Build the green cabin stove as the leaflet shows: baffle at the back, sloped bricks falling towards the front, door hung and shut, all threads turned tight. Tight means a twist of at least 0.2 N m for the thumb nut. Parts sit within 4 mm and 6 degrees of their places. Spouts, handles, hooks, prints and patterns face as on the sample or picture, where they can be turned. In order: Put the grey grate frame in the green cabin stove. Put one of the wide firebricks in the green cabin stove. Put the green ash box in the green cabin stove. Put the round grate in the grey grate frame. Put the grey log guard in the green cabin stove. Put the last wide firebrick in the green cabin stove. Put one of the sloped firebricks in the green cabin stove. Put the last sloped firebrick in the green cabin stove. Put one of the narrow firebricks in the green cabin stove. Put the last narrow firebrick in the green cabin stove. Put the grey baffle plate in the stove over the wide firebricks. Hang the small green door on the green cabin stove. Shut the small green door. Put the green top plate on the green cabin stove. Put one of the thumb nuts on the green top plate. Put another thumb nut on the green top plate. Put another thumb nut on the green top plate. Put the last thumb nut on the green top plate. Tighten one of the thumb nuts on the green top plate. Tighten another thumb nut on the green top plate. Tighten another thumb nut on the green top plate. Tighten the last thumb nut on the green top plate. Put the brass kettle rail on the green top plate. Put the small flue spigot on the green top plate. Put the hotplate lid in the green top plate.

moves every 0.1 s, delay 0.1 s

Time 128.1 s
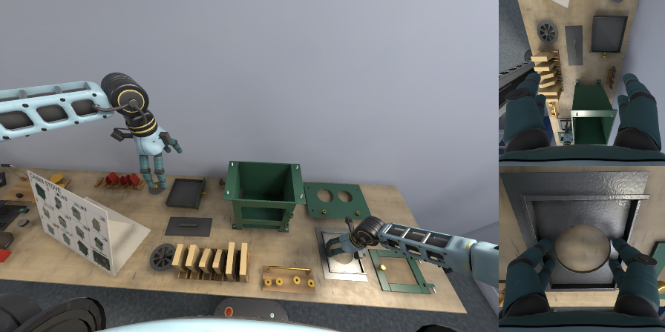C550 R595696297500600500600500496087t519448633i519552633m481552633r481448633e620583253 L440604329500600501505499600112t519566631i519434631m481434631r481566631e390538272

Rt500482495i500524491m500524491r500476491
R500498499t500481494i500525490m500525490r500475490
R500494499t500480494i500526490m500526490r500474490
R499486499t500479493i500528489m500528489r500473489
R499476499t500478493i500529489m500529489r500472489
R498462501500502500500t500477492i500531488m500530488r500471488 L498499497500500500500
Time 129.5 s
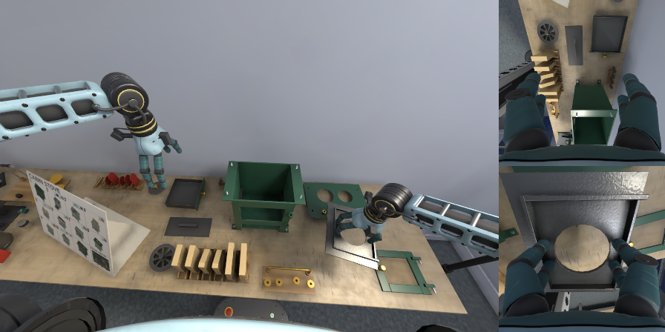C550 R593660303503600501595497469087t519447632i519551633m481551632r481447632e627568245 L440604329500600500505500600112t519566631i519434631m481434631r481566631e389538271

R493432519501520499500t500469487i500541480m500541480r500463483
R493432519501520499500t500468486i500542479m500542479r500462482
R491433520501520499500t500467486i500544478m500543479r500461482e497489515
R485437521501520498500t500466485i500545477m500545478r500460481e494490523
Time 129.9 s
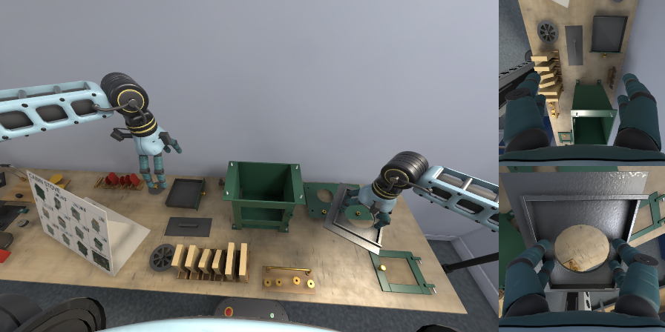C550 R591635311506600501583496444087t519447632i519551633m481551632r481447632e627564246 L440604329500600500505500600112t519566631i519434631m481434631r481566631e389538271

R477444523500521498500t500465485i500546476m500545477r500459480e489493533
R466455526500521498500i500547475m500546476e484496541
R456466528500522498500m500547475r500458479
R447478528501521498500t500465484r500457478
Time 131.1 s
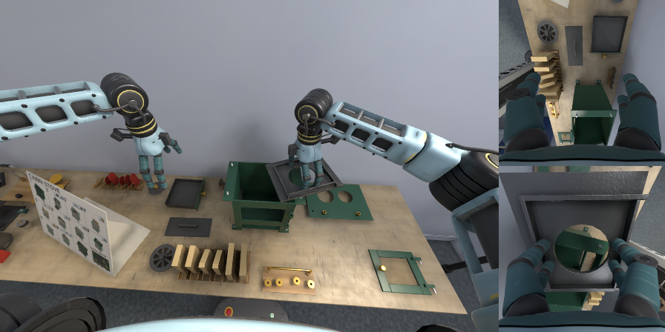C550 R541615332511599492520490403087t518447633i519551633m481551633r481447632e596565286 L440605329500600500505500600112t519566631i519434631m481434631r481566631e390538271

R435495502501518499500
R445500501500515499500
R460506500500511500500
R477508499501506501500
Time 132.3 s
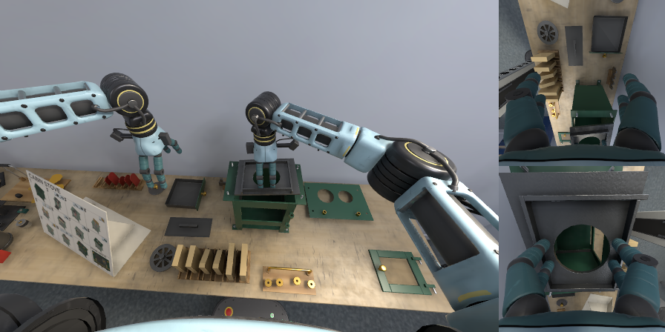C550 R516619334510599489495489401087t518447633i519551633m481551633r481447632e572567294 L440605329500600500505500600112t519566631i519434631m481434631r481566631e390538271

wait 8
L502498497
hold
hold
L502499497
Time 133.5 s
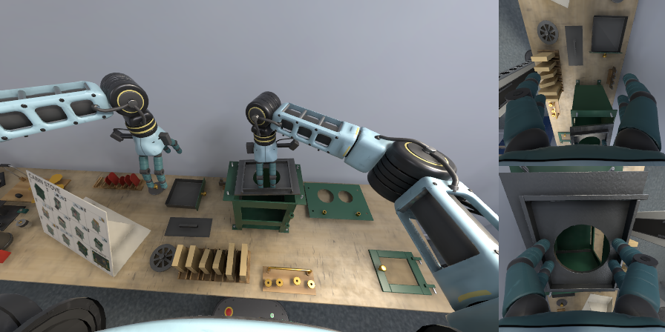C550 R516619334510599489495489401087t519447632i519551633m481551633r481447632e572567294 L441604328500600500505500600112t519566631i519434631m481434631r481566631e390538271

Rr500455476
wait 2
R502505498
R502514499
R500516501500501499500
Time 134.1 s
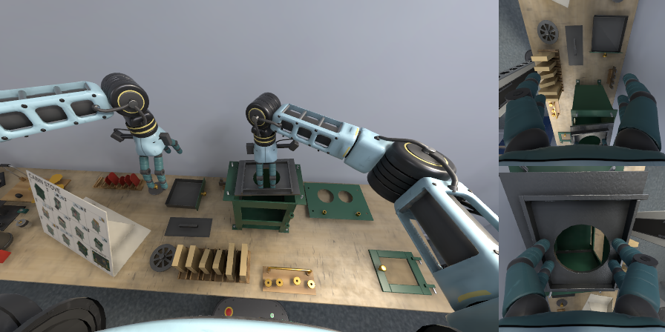C550 R516620334510599489495489401087t519447632i519551633m481551633r481447632e572567294 L441605328500600500505500600112t519566631i519434631m481434631r481566631e390538271

R498510503
R495503505
R495501505501500500500
R497503502502500501500
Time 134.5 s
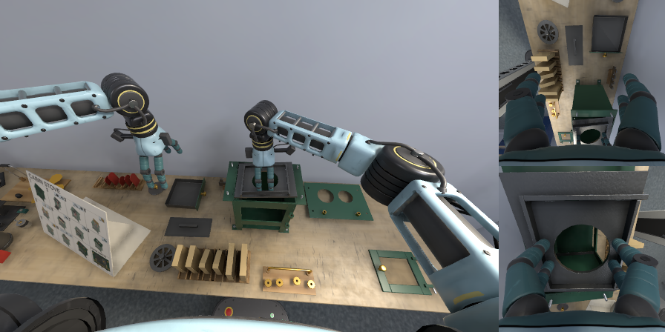C550 R515625335511599488494489401087t519447632i519551633m481551633r481447632e570569294 L441605328500600500505500600112t519566631i519434631m481434631r481566631e390538271

R499507500
R500511500503500502500
R500513500 L500500500
R500513500503500502500
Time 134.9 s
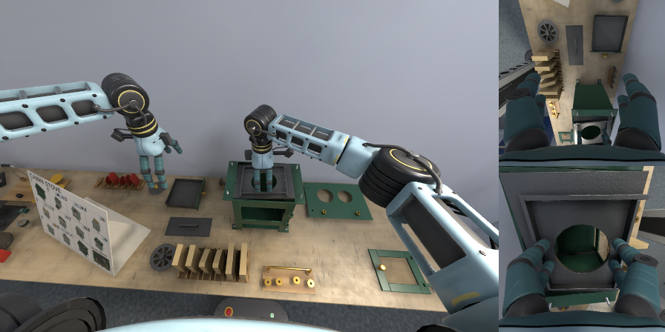C550 R514629336509599490495491401087t519447632i519551633m481551633r481447632e569570295 L441604329500600500505500600112t519566631i519434631m481434631r481566631e390538272

R500513500503500502500
R500514499503500503500
R501516498504500503500
R501516497504500504500
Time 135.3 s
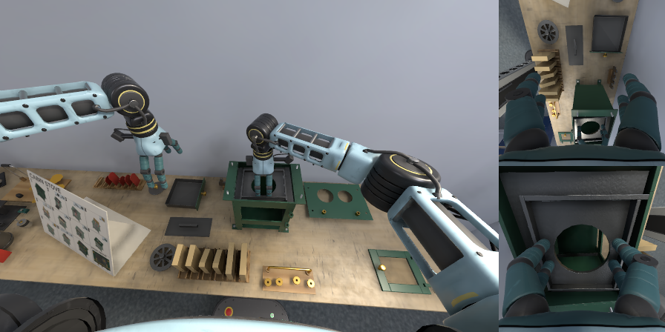C550 R514635336507600493495493400087t519447632i519551633m481551633r481447632e571573294 L441605329500600500505500600112t519566631i519434631m481434631r481566631e390538272

R502516497505500504500
R502515496505500504500
R503515496505500503500
R503522496
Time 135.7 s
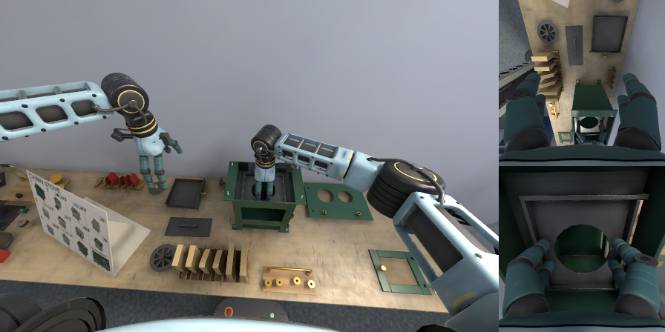C550 R515642335502600498495498400087t519447632i519551633m481551633r481447632e575577291 L441605328500600500505500600112t519566631i519434631m481434631r481566631e390538271

R502530497
R501539497
R501543498
R501545498
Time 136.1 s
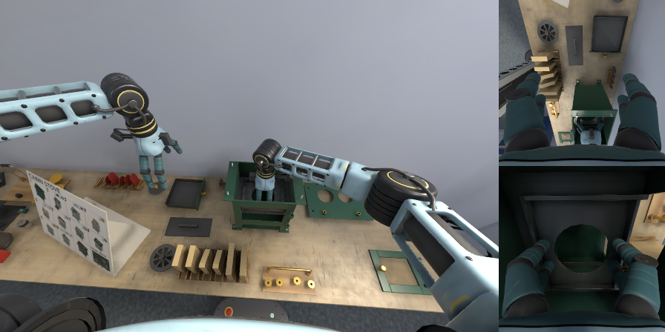C550 R515655335501600499495499400087t519447632i519551633m481551633r481447632e575581289 L441605328500600500505500600112t519566631i519434631m481434631r481566631e390538271

R501542498
R501533498
R501522498
R501513498
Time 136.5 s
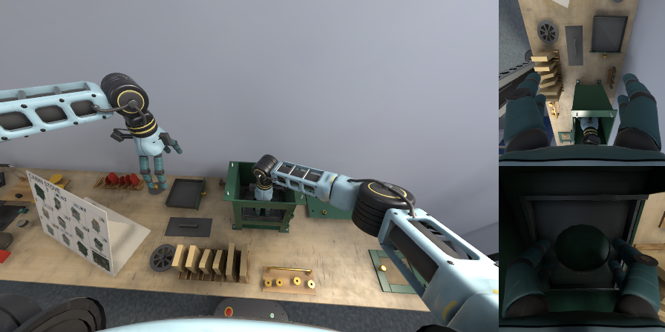C550 R515670334501600499495499400087t519447632i519551633m481551633r481447632e570588287 L441605328500600500505500600112t519566631i519434631m481434631r481566631e390538270

R501509498
hold
hold
hold
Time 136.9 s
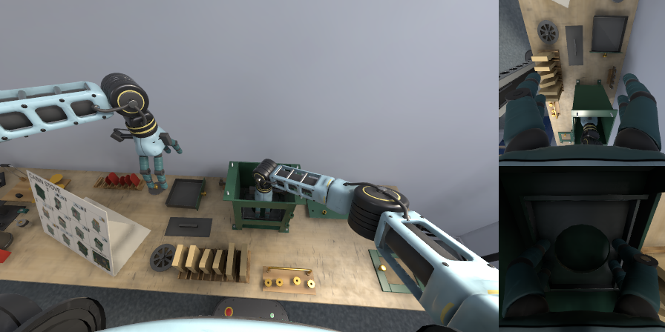C550 R515674335501600500495500400087t519447632i519551633m481551633r481447632e568590287 L441605328500600500505500600112t519566631i519434631m481434631r481566631e390538271

hold
Rt500498497i500512495m500508496r500490496
Rt500504499i500504498m500499498r500499499
Rt500503499i500501498m500501498r500501499
R501498498500500500500t500505500i500497499m500497499r500503499
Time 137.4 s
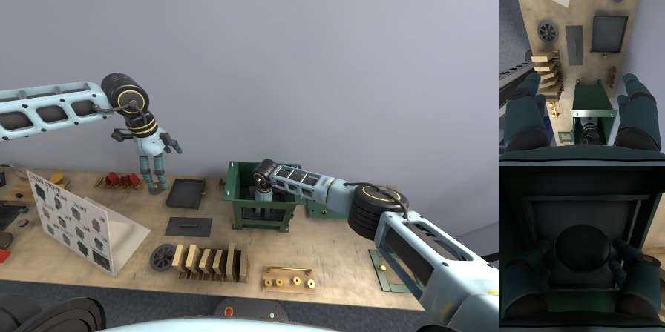C550 R515674335501600500495500400086t519449631i519551631m481551631r481448631e568590287 L441605329500600500505500600112t519566631i519434631m481434631r481566631e390538271

Rt500505500i500496500m500496500r500504500
Ri500496500m500496500r500505500
Rt500506501i500490501m500490501r500510501
Rt500517499i500473498m500473498r500526498
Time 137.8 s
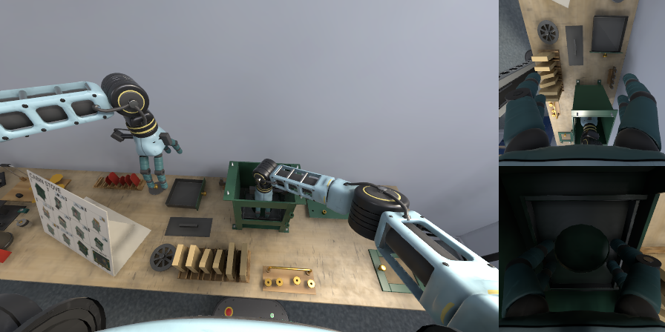C550 R516674335501600500495500400077t519454631i519547631m481547631r481452631e568590287 L441605329500600500505500600112t519566631i519434631m481434631r481566631e390538271

R501496499t500499500i500500499m500501500r500501500
R501489499i500507500m500507500
R501477499r500488500
R501465498i500507500
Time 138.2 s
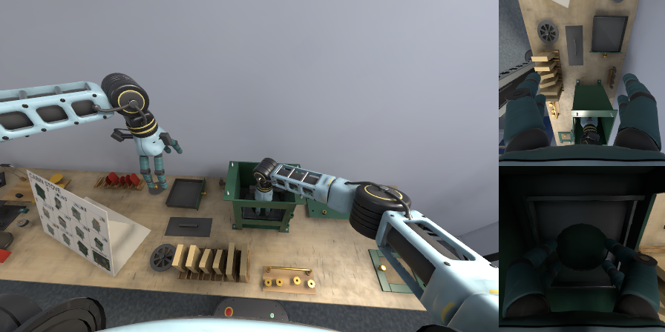C550 R516672335501600500495500400069t519456631i519542631m481542632r481458631e569589287 L441605329500600500505500600112t519566631i519434631m481434631r481566631e390538271

R501452498
R501440499
R501431499
R501425498
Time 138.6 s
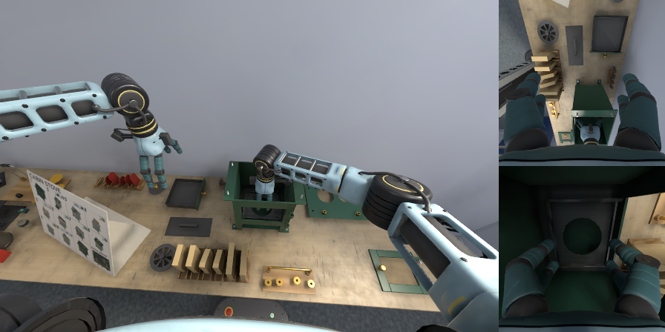C550 R515655335501600501495501400076t519454631i519546631m481546632r481455631e574583289 L441605329500600500505500600112t519566631i519434631m481434631r481566631e390538271

R499424495499503500500
R495426489499507500500
R488441477499516500500
R480463462499526500500
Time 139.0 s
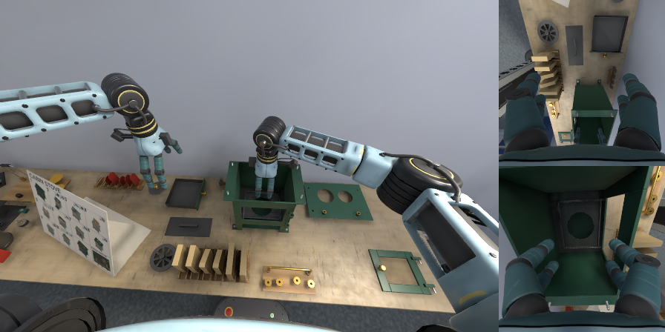C550 R515632334500600501492501400076t519454631i519546631m481546632r481454631e579573292 L441605329500600500505500600112t519566631i519434631m481434631r481566631e390538271

R474483449499535500500
R472494442499540500500
R474500439499541500500
R478504439499542500500
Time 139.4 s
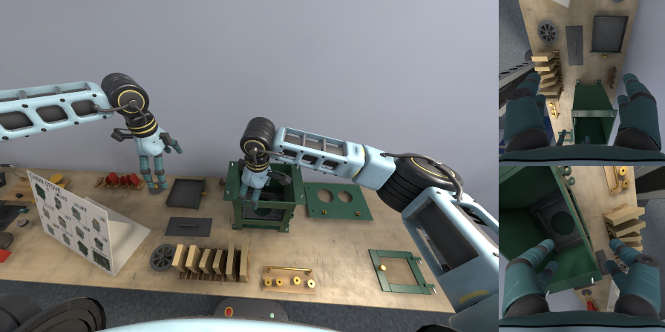C550 R507623319500600501457501410076t519454631i519546631m481546632r481454631e578573292 L441605329500600500505500600112t519566631i519434631m481434631r481566631e390538271

R482512442500542501500
R486521447500542501500
R490532453499542501500
R494542458499541501500
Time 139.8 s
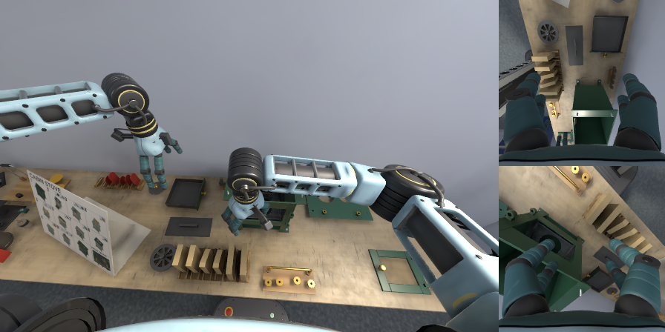C550 R500626300500600501419501441076t519454631i519546631m481546632r481454631e576579291 L441605329500600500505500600112t519566631i519434631m481434631r481566631e390538272

R495547464499538501500e494557470
R497547470500534501500e490581446
R499545475500530500500e487584431
R502542482500522500500e491559441
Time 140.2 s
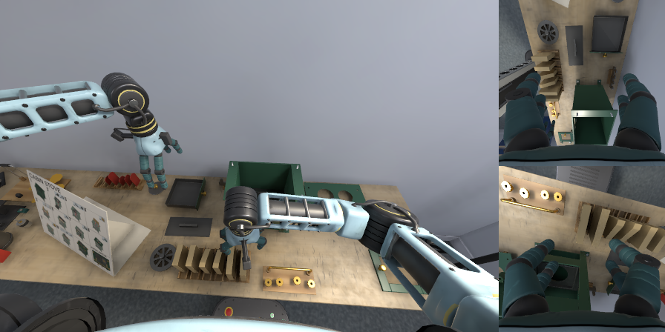C550 R498641287500600500401500483076t519454631i519546631m481546632r481454631e574597282 L441604329500600500505500600112t519566631i519434631m481434631r481566631e390538271

R503537488500513499500e496532461
R502524495
R502512498501502500500
hold
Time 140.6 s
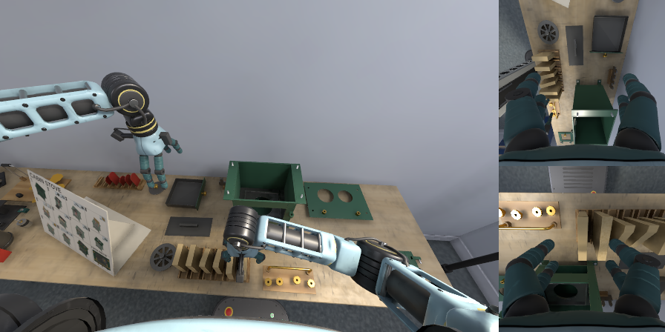C550 R498654283501600500400501503076t519454631i519546631m481546632r481454631e571612266 L441604329500600500505500600112t519566631i519434631m481434631r481566631e390538272

hold
hold
hold
hold
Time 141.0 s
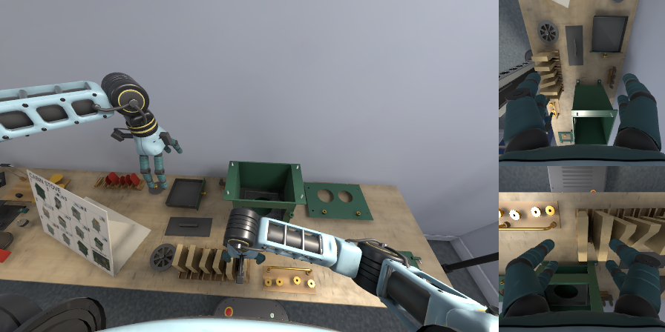C550 R498655282500600500400500504076t519454631i519546631m481546632r481454631e572612265 L441604329500600500505500600112t519566631i519434631m481434631r481566631e390538272

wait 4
R502500499
hold
hold
hold
